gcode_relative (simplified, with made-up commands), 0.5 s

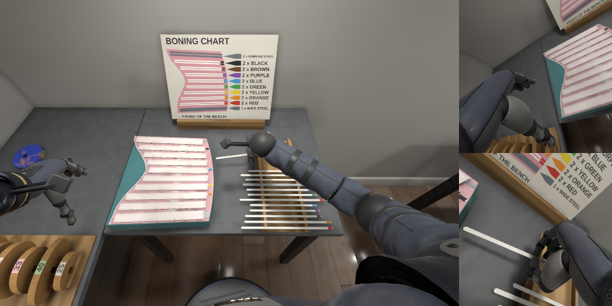R 569 -193 819, 1 1 -100, 97 -25 1, 0, tips 17 37 107, 19 54 108, 6 43 70, -10 41 62, -21 40 56. L 401 269 1033, 0 0 -100, -100 0 0, 96, tips 15 12 123, 21 -106 124, 4 -106 125, -13 -107 122, -28 -104 102. Base. Head -13 53. Camera 122 -16 1469, 58 -13 -80, -22 -98 0

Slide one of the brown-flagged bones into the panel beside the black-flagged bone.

T1 G91 G1 X1.7 Y8.0 Z-2.3 A5.6 B-1.0 C-4.9 S0.0
